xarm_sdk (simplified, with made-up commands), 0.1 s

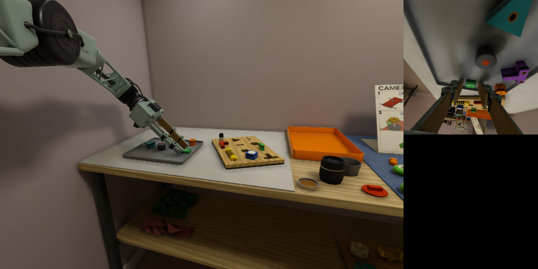R 1074 132 34, 3 -71 -71, 100 4 0, 49. Base. Camera 323 -232 327, 91 31 -29, 32 -95 -4
arm.set_servo_cartesian([1074.1, 131.7, 33.8, -180.0, 45.0, 92.2])
arm.set_gripper_position(234)
base.move(0.0, 0.0, 0.0)

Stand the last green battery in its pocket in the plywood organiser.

arm.set_servo_cartesian([1074.0, 131.6, 33.6, -180.0, 45.0, 92.2])
arm.set_gripper_position(133)
base.move(0.0, -0.1, 0.0)
